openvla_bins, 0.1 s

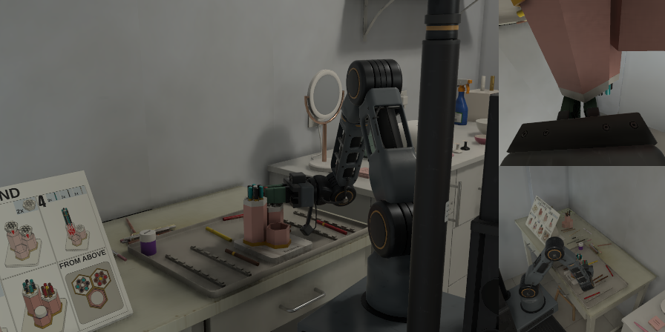R 49 72 1366, -98 7 -19, 20 24 -95, 9. Base. Camera 537, -2 -97 -25

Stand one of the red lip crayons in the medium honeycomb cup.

128 128 128 128 128 128 54 128 128 128
